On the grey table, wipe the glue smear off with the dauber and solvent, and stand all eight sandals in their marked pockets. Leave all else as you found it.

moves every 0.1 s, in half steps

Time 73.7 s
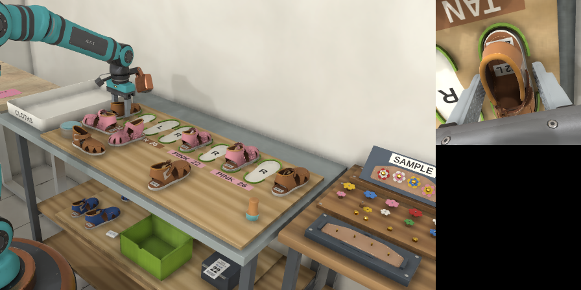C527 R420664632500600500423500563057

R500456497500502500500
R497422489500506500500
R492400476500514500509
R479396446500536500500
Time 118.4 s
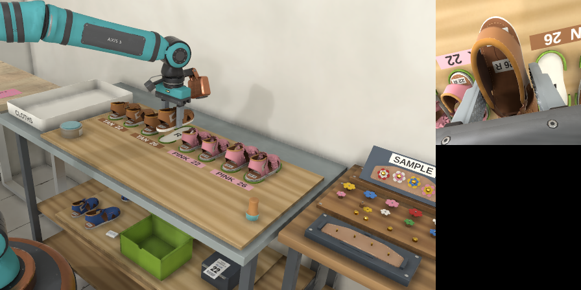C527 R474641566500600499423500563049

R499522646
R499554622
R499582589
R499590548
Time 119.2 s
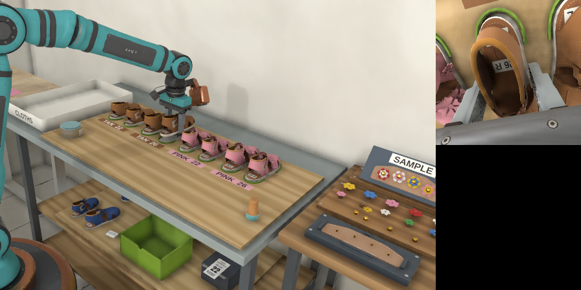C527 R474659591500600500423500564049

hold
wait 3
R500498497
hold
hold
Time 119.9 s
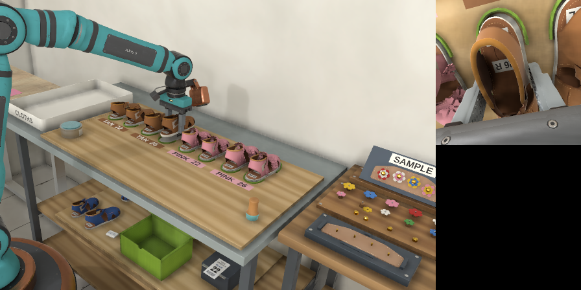C527 R474659591500600500423500564049

hold
R497506500
R496514502
R496522502
R497520500
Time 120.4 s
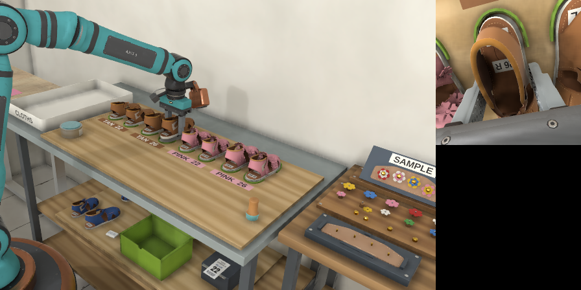C527 R474661591500600500423500564049

R497516500
R499508499
hold
R499498499501500499514
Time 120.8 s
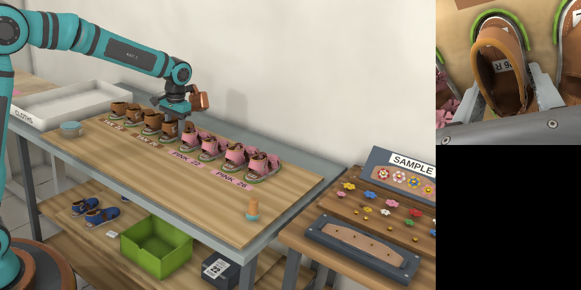C527 R474664591500600500423500564049

hold
hold
hold
R500494500
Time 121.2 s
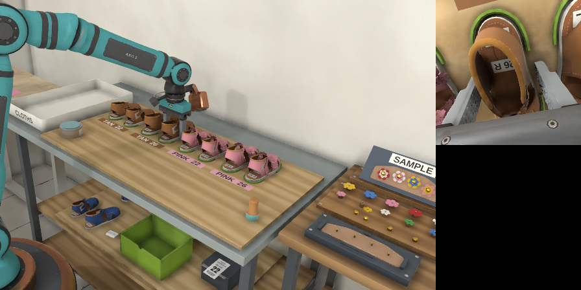C527 R474664591500600500423500564063

R500478500
R499454499
R499420499
R497390497
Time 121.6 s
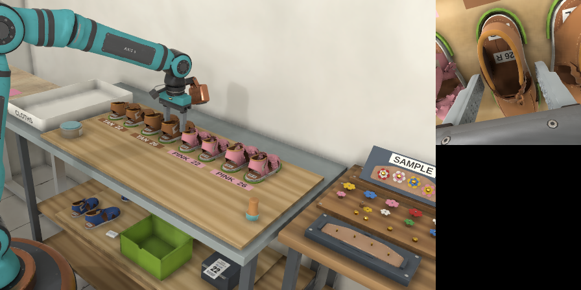C527 R474655591500600501423500564063

R491368492
R481362480499500501540
R461382456499500501540
R448412438500500500540
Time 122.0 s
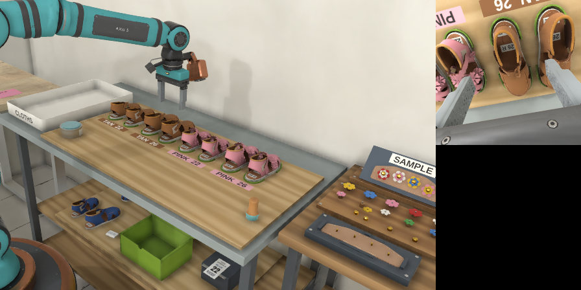C527 R471635588500600500423500564086

R444448434500500500524
R453472445
R473492467
hold
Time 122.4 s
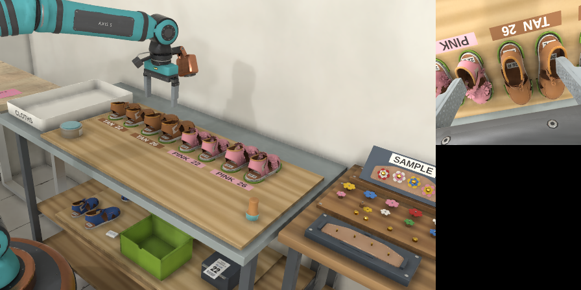C527 R463628578500600500423500564110

R496498496
hold
hold
R499498499
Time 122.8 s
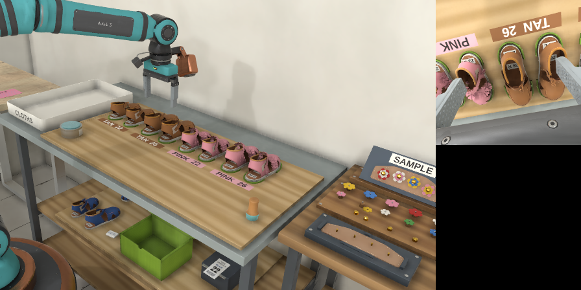C527 R462628578500600500423500564110

hold
hold
hold
hold
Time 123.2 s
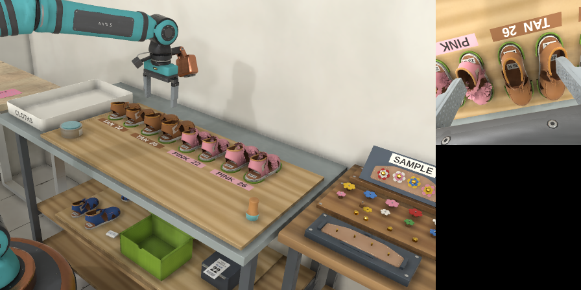C527 R463628578500600500423500564110

hold
hold
hold
hold
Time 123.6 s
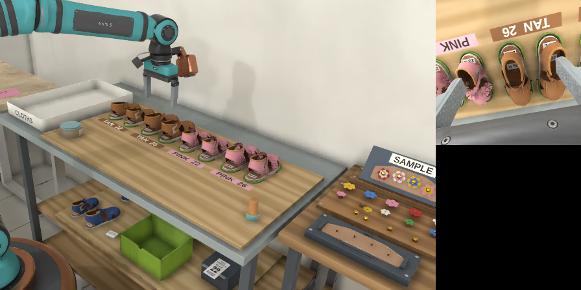C527 R463628578500600500423500564110

done
